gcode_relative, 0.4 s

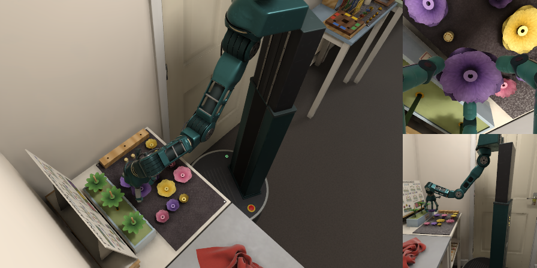R 521 188 111, 0 1 -100, -70 72 0, 69, tips 0 -42 152, 37 22 152, -38 22 152. Base. Camera 535 765 1249, -23 -53 -81, -94 34 5

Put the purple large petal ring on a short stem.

G91 G1 X36.6 Y-34.2 Z74.9 A0.4 B-0.3 C4.3 S54.4
